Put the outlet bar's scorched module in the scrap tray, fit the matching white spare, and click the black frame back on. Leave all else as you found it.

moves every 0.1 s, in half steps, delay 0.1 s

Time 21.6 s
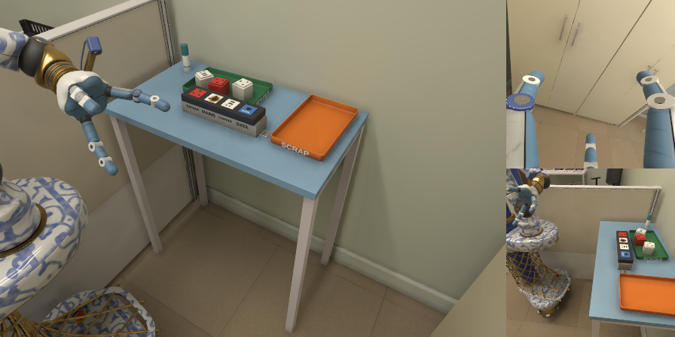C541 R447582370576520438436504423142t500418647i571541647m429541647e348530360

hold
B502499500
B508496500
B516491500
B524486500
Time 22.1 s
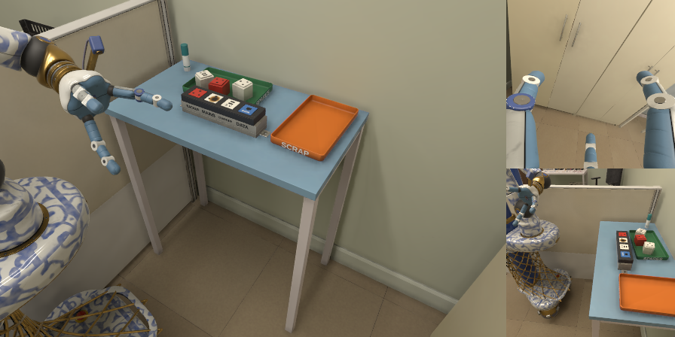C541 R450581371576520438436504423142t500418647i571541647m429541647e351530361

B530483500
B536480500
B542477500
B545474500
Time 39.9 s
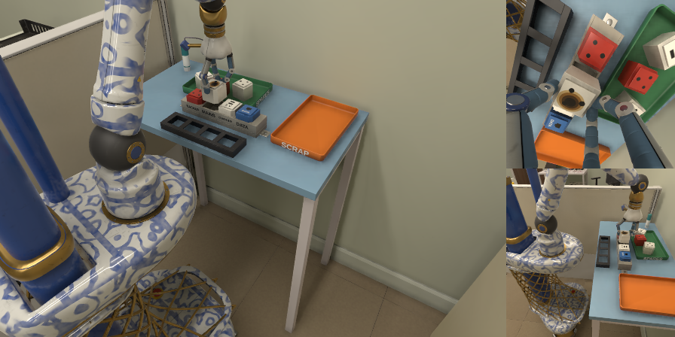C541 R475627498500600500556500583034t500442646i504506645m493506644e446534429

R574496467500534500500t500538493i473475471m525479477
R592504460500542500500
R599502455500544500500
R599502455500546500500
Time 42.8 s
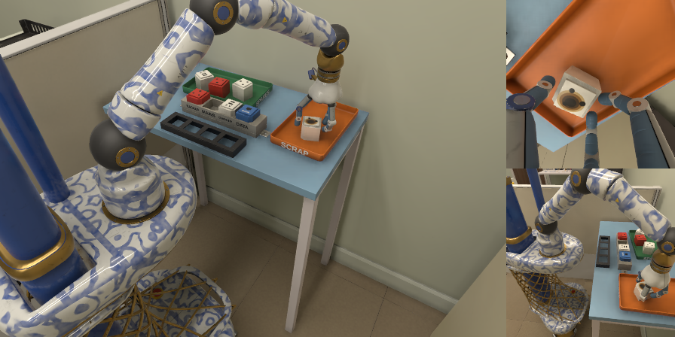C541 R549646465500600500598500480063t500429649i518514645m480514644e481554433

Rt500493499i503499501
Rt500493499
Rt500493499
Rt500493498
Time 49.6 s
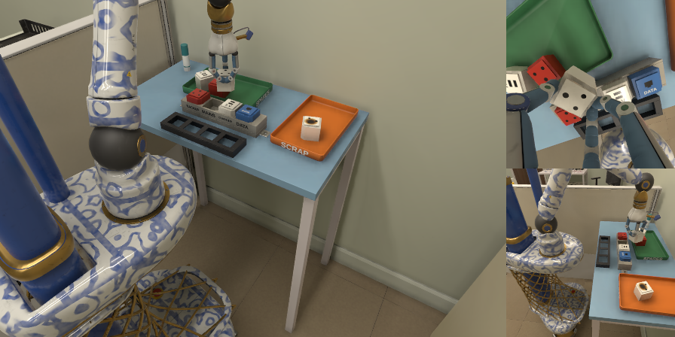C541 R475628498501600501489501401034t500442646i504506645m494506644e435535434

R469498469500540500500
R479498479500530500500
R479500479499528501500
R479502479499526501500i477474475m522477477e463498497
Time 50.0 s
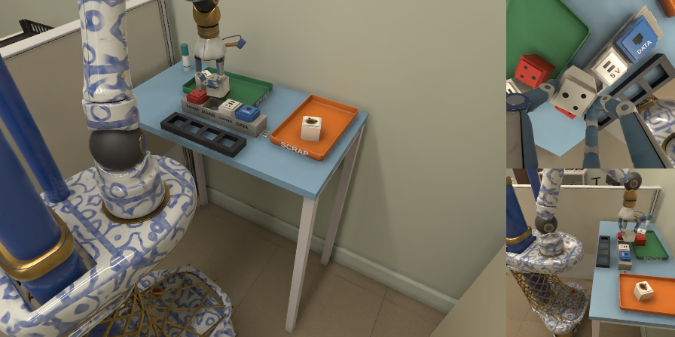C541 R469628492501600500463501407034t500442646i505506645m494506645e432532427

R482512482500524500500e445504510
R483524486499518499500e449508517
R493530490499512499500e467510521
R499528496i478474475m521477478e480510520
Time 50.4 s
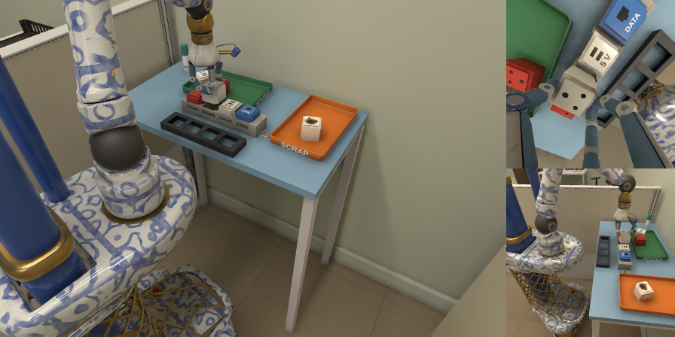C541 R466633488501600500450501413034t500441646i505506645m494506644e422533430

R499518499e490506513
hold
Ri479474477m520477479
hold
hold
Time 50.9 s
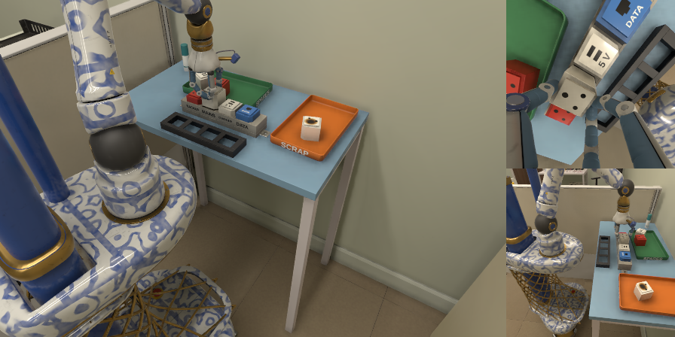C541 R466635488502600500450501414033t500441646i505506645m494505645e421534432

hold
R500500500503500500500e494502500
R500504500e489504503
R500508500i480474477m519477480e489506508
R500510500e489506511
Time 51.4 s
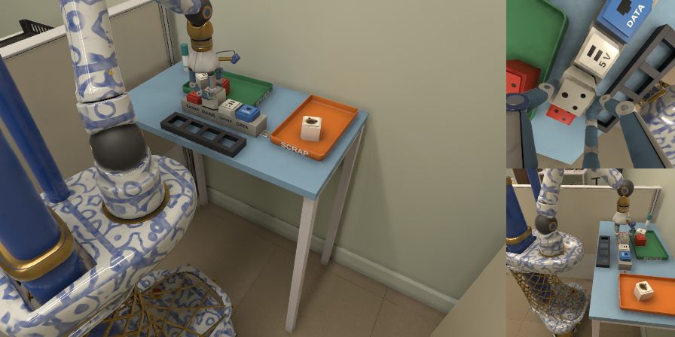C541 R466636488501600501450502414033t500441646i505505645m494505645e419535433

R500510500e489506511
R500512500i481473478m518477481e490506513
R501516501e489508514
R501516501
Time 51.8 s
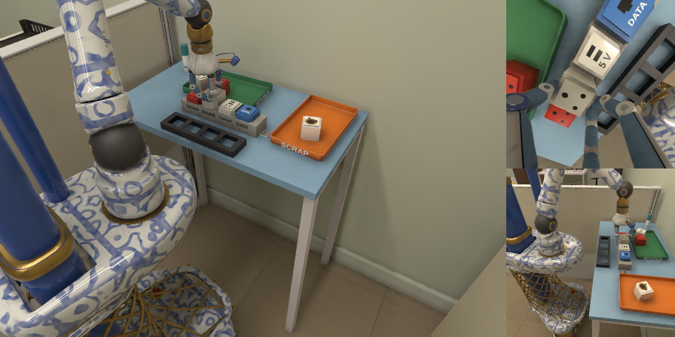C541 R466637488502600502450502414034t500441646i505505645m494505645e417536435

R500518503
R500520503
R501500501500500500500i482472478m517476481
hold
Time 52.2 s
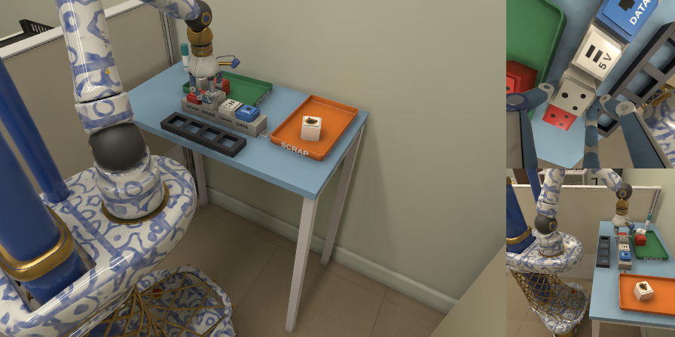C541 R466639488502600502450503414034t500441646i505505645m494505645e417536434

R501498501
hold
R501498501500500500500i483473479m516476482
hold
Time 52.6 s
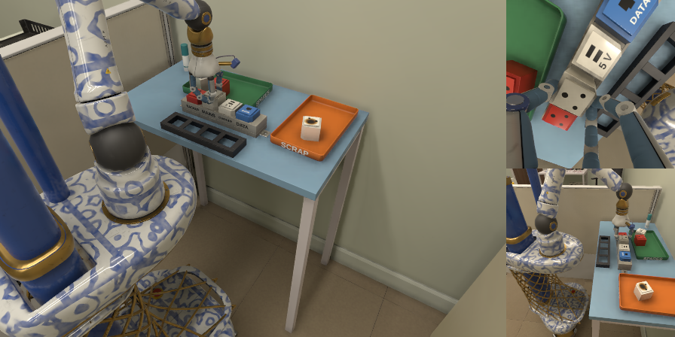C541 R466639488502600501450502414034t500441646i505505645m494505645e417536435

hold
R500502503500500500500
R500506503
R500510503
R501514501
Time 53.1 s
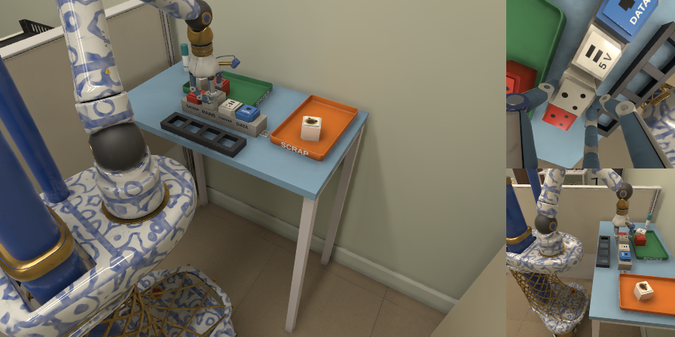C541 R466639488502600502450502414034t500441646i505505645m494505645e417536435

R501518501
R500520503
R500522503
R500522503
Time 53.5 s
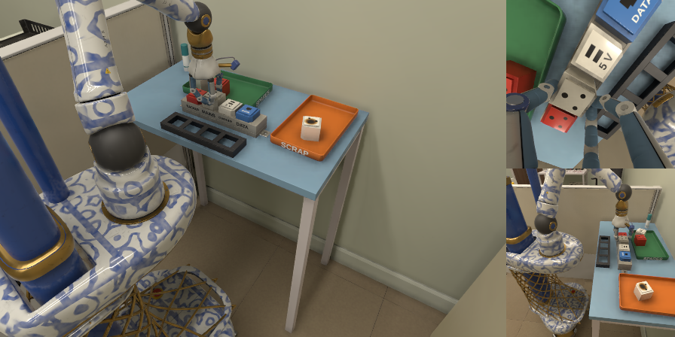C541 R466640488502600502450503414034t500441646i505505645m494505645e417536436

R501522504i470480470m530482472
R501522504
R501522501
R500522500
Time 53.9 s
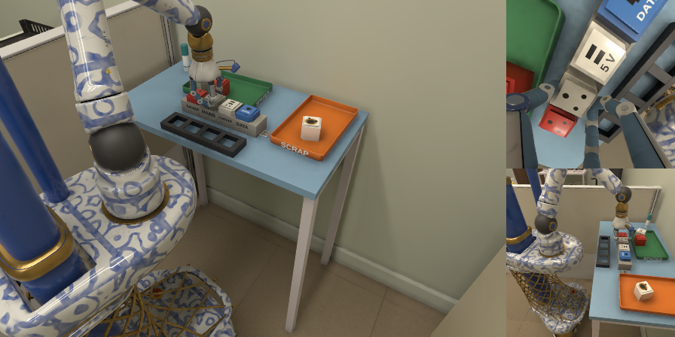C541 R466643488502600503450503414034t500442646i504507645m494507644e417537437

R500520500m529480472
R500520500
R500522500
R499526501
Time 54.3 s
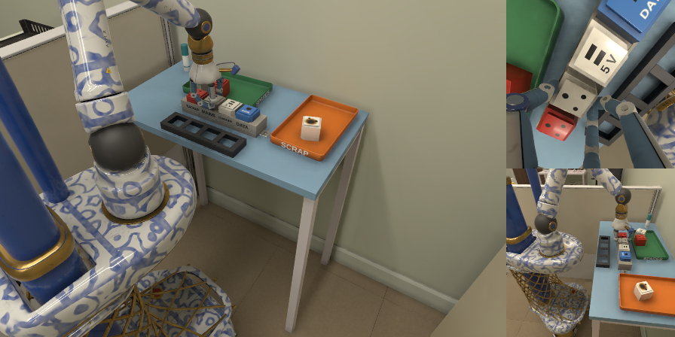C541 R466644488502600503450504414033t500442646i504507645m495506644e417538438

hold
R500524500
R501502501497500500500
hold
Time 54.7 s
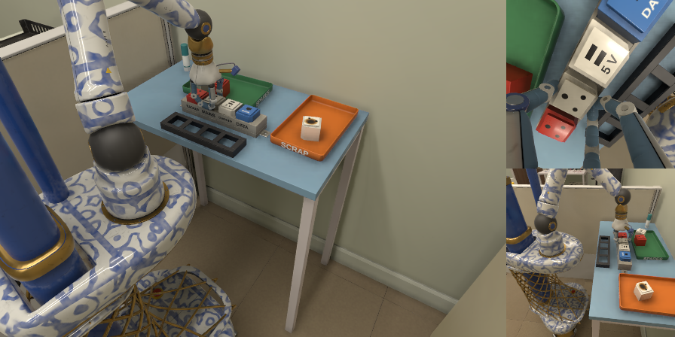C541 R466644489503600503450505414034t500442646i504507645m495507644e417537437

R500504500
hold
hold
R500504500499500501500
R499504499497500503500t500500501i496493494m503495496
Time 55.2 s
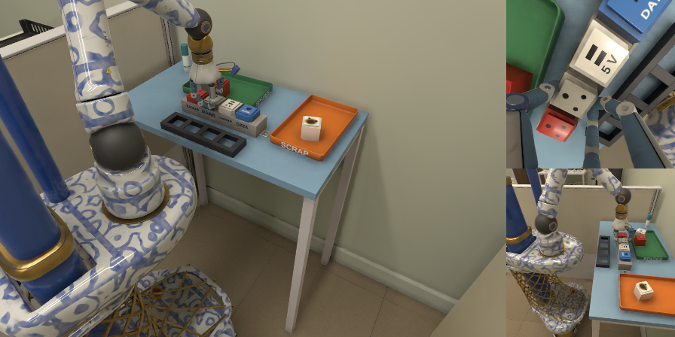C541 R466644489503600503450504414034t500443646i504507645m495507644e417538438

Rt500490500i511502501m488503502
Rt500489500i512502501m488504502
Rt500488499i514504503
Rt500491500i515503503m493503502
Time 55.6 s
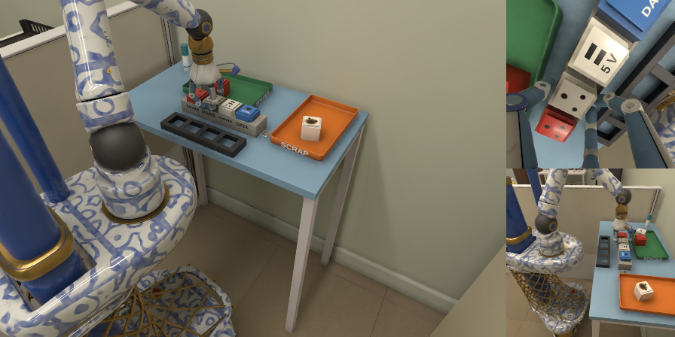C541 R466644488502600502450503414053t500431646i514509646m485509646e417538438

Rt500493500i514504502m492503502
Rt500494500i512505502m491503502
Rt500493500i507505502m491503502
Rt500493499i500504501
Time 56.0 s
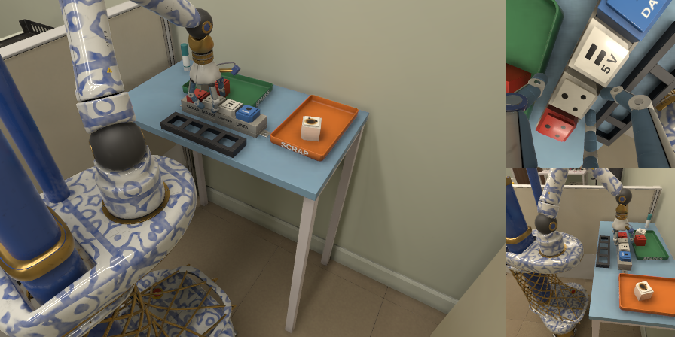C541 R466644488502600502450502414072t500421646i526512647m478512647e417538438

Rt500492499i492501501m499501501
Rt500491497i491501500m505498499
Rt500491497i492501500m507498499
Rt500492497
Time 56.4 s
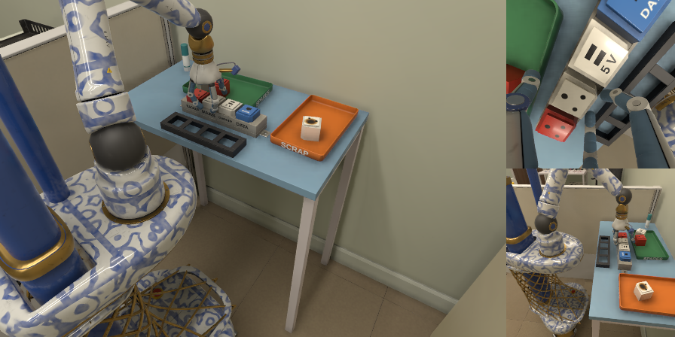C541 R466644488502600501450502414075t500411643i518513648m479512648e417538439

Rm503499499
Rt500499499
R500490500t500501500
R500478500
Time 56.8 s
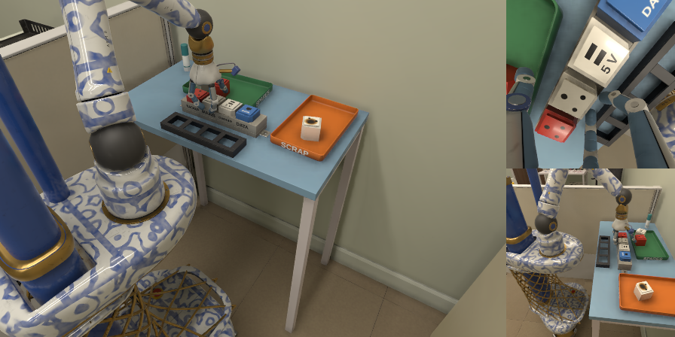C541 R466644488502600502450502414075t500407641i517513647m482511647e417538438

R499462496e492492483
R499452490e485490476
R490462467497502500500e479488465
R482482439e472486452
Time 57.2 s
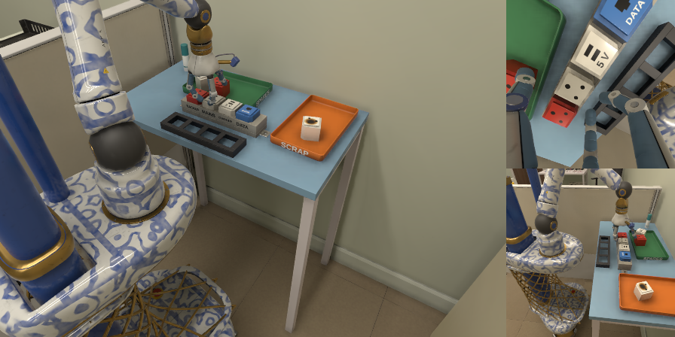C541 R465635485502600501449502414075t500407641i517513647m482511647e414535432

R474496414499502501500e461484440
R470500398499502501500e442494442
R474506405497502503500e434506459
R476514422
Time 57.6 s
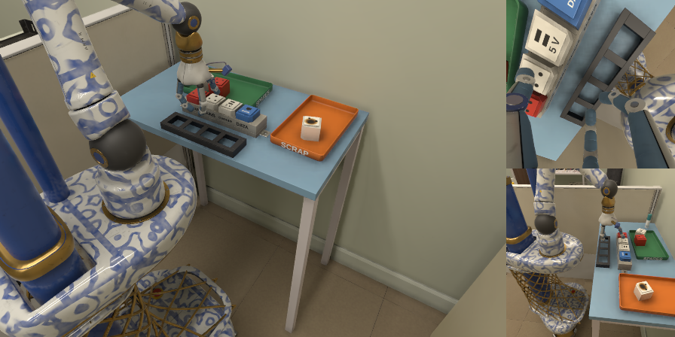C541 R459635466500600501448501415075t500407641i517513647m482511647e403534420

R485536450497502500500
R493558476e500506525
R499556493e508508537
R501538499
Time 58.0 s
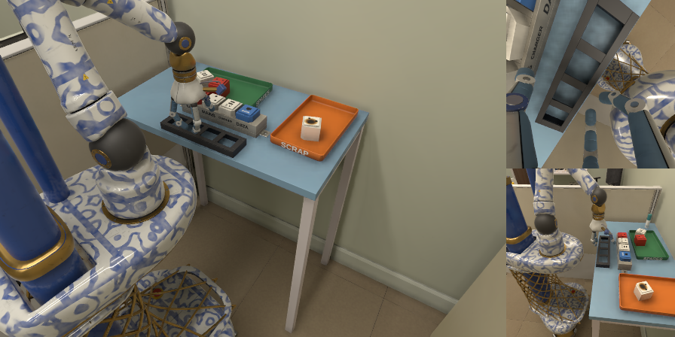C541 R456645459500600500447500415075t500407641i517513647m482511647e401535422

R501518499
hold
hold
R499512499
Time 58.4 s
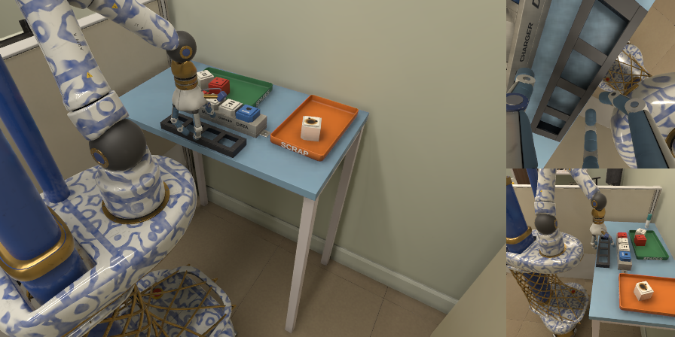C541 R457648459500600500447500415075t500407641i517513647m482511647e402535424

R497524497
R499528499500502500500
R499526499
R500516500
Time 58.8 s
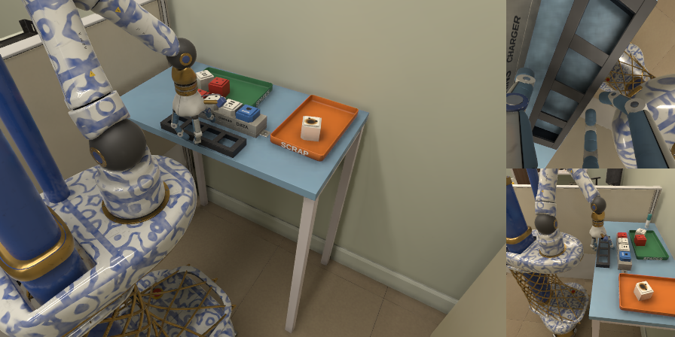C541 R456653458500600500446500416075t500407641i517513647m482511647e405536427

R500506500
hold
hold
R501500501t500512504i497495499m502499500
Rt500521505i495494499m504497500
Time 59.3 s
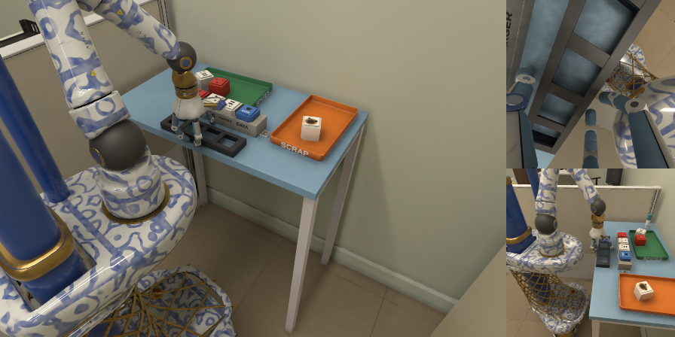C541 R456654458500600500446500416072t500409642i517513647m482511647e405536428

R501500501t500522504m504497500
R503498503t500513502i496496500m505497500
R504498507i500498499m505496499
R506500509m506495499
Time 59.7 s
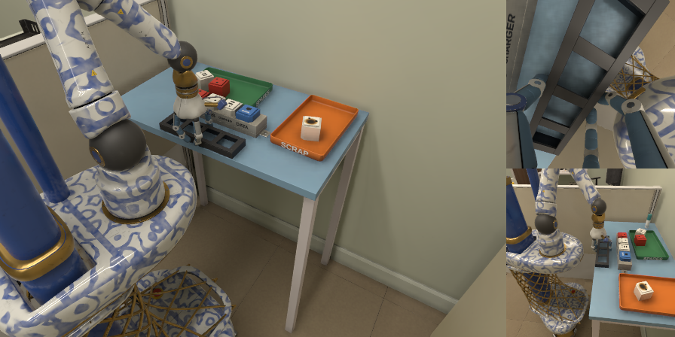C541 R457654459500600500446500416058t500425646i514511648m485511648e405536429

R504502507m506494499
R504500504m506494499
Ri499498499m507493498
Rm508493498
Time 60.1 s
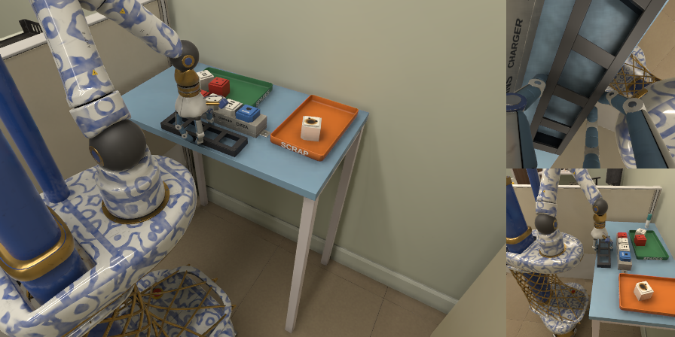C541 R457654460500600500446500416058t500425646i516510647m488510649e406536430

Rt500506501m508492498
Rm508492497
Rt500520502i491494496m511490493
Rt500534501i478486486m524482481
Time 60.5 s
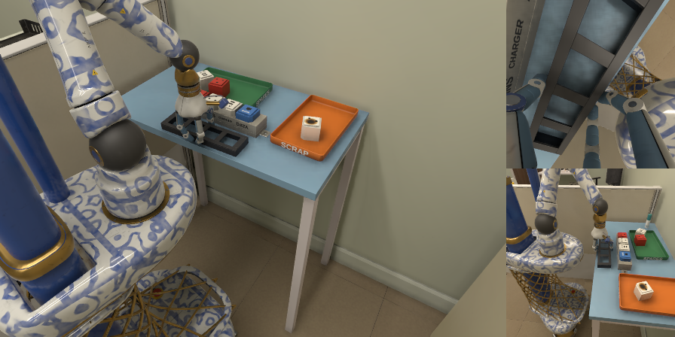C541 R457654460500600500446500416055t500426645i515510647m491511649e406536430

Rt500546497i467479473m534475467
Rt500546496i467476470m534471463
Ri471475472m529469466
Rm528468467
Ri472474473
hold
R500498500
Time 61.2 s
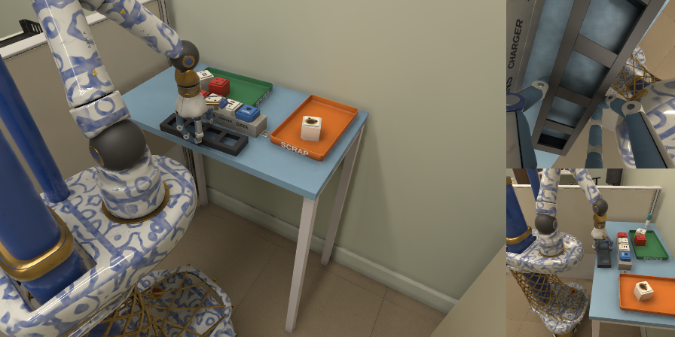C541 R457654460500600500446500416049t500431645i509512645m497513646e406536430

R500490500i473474474m527468468
R500476500
R500450500
R501428501
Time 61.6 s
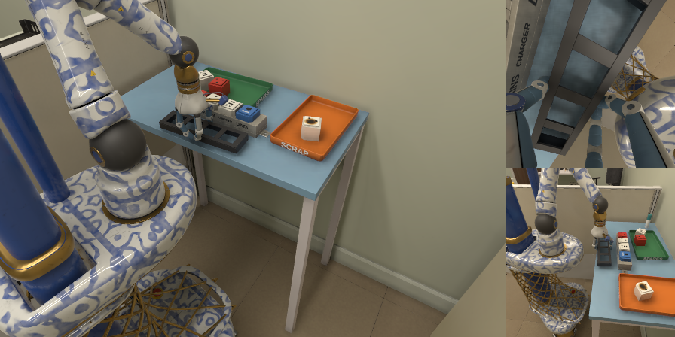C541 R458648461500600500446500416049t500431645i509512645m497513646e403535426

R506428511i474474474m526468469
R514444526501502499500
R529468553501504499500e521500521
R542488574504504499500i475474475m525467469e542502548
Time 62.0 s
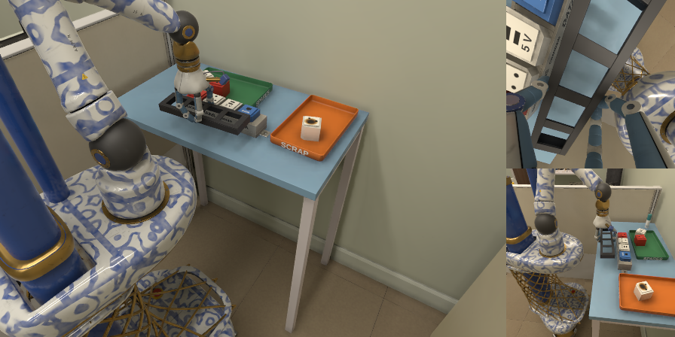C541 R461636467501600501445501416049t500431645i509512645m497513646e402536424

R549500584506506497500e538512564
R545504579506506497500e528522568
R529506555504504499500i476474476m525467470
R515508530504502499500
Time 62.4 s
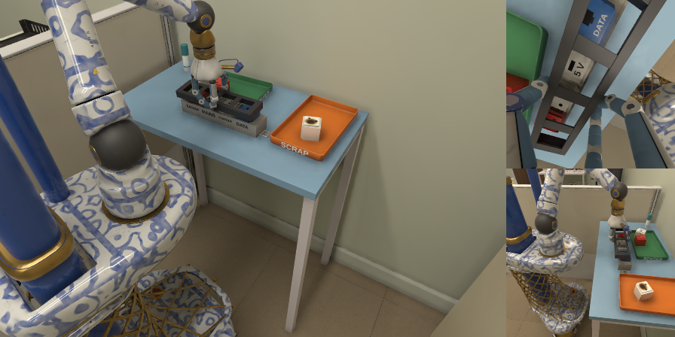C541 R470637482502600503442504419048t500431645i509511645m496512646e408539438

R506504511
Rm524467471
hold
R500500500
Rt500544496i477474477m523467471
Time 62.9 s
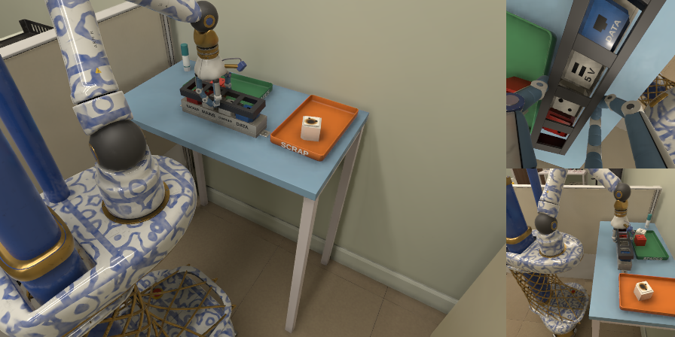C541 R471637484503600505442506419048t500430645i509511645m496512646e408540439

R500500500501500501500
R501502501
R501506501501498501500t500544497i478475478m523467472
R500508500
R501506501500500500500
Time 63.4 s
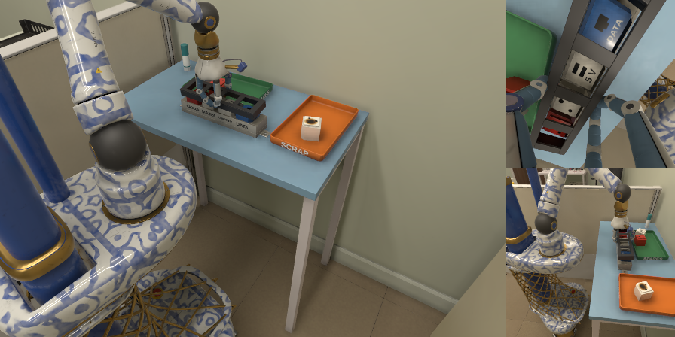C541 R471638484502600506442506418048t500430644i509511645m496511647e409540439

R503504506m522467472
R503502506497500503500
R503502503494500503500i479474479m521466473
R503504503493500504500
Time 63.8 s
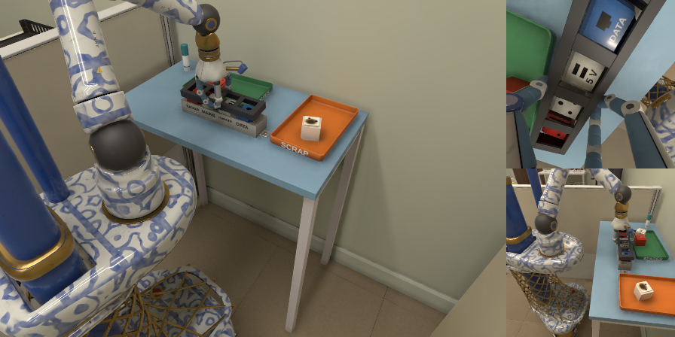C541 R471639484500600504442503418048t500430644i509511645m496511646e410541442

R501506504490500507500
R501508501
R501508501
R500508500500500500500i480474479m520465473
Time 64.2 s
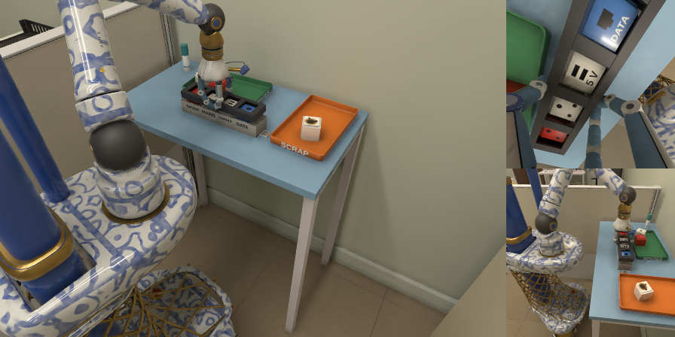C541 R471641485497600498442497418048t500430644i509511645m496511647e411544446

R500510500
R500510500
R500508500t500544497i481474480m519465474
R501508501
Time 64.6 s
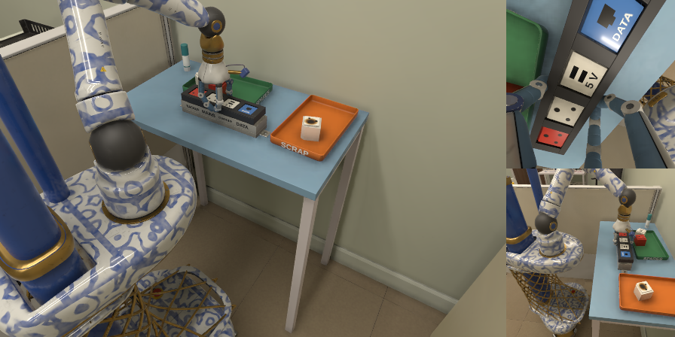C541 R471643484497600498442497418048t500429644i509510645m496511647e411544447

R501510501
R501514501
R501518501
R501522504t500546497i472479474m531474467
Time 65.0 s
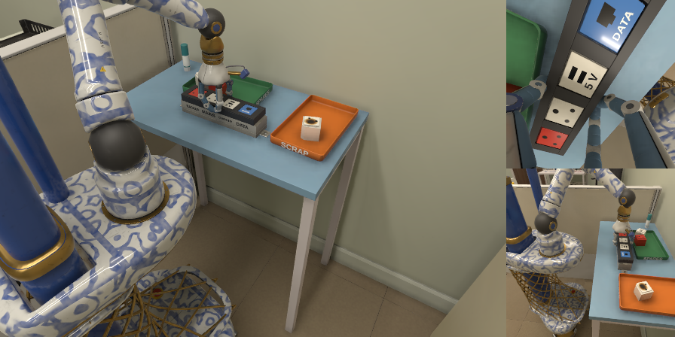C541 R471643484497600498442497418048t500429644i508510644m496510646e411544447

R501524504
R503500503500500500500
R501498501
hold
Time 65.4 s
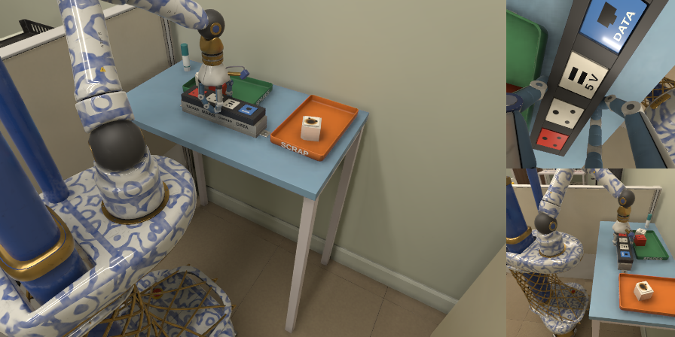C541 R471644485497600499442498418048t500431644i508512644m497512646e411544447

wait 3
Rt500534500i478481481m525476476
Rt500495501i507504499m496501498
Rt500492500i508504499m492504500
Rt500492500i508504499m492504500
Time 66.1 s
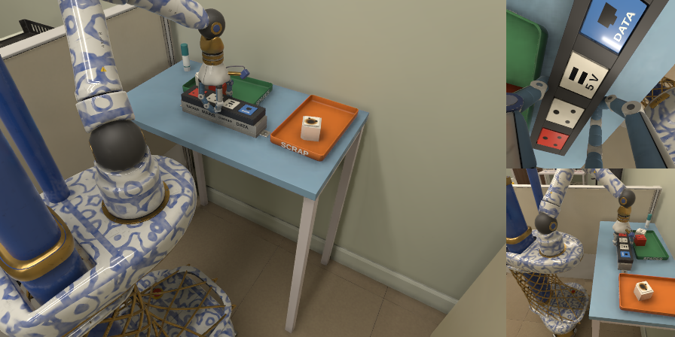C541 R471644485497600499442497418050t500430644i509513644m497513646e411544447

R500500500499500501500t500490498i508504498m491503499
R500500500t500491498i512506501m491503499
Rt500494499i516507503m487504501
R500500500t500498501i520507504m483504503
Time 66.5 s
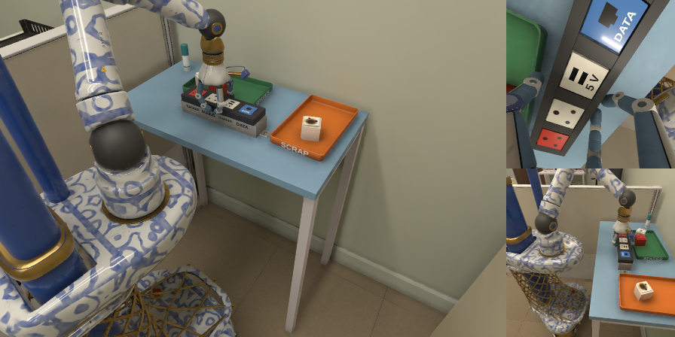C541 R471644485497600498442497418074t500417643i521519643m486518644e412544447

Rt500500502i520507503m481504503
Rt500500502i517506501m482505502
Rt500497500i511503500m484506500
Rt500495499m486506499
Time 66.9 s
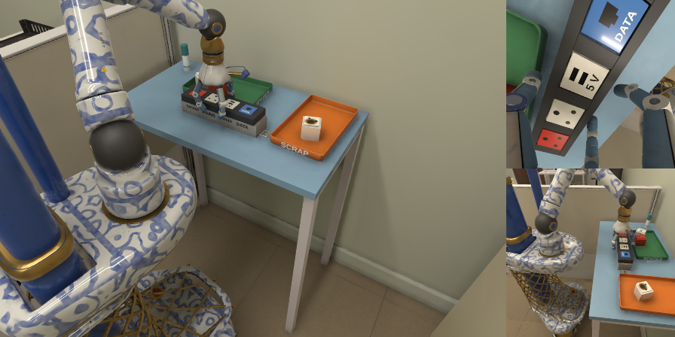C541 R471644485497600498442497418102t500415645i543527647m465523648e412544447

Rt500494498i502500500
Rt500494497m495502499e480518517
Rt500497499e462536532
R500502500499500499500m499500500e456546538
